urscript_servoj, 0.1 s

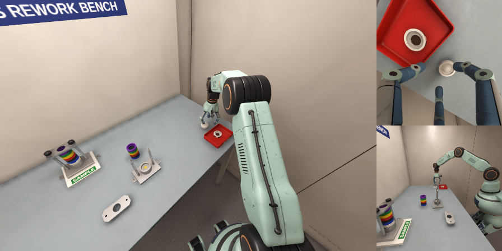R joints 21 43 68 4 61 -54, 565 -226 926, 0 0 -100, 86 51 0, 63, tips 0 -40 146, 34 20 146, -34 20 146. Torso joints 263. Base. Camera 47 175 1515, 64 -31 -70, -43 -90 0
servoj([0.3737, 0.7515, 1.1926, 0.0621, 1.0585, -0.9412])
rq_move(141)
set_thumb([0.000, -0.040, 0.146])
set_index([0.034, 0.020, 0.146])
set_middle([-0.034, 0.020, 0.146])
set_torso([0.263])
set_base([0.000, 0.000, 0.0000])

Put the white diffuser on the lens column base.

servoj([0.3487, 0.8332, 1.0818, 0.0569, 1.0770, -0.9778])
set_index([0.035, 0.020, 0.146])
set_middle([-0.035, 0.020, 0.146])
set_base([0.000, 0.000, 0.0001])
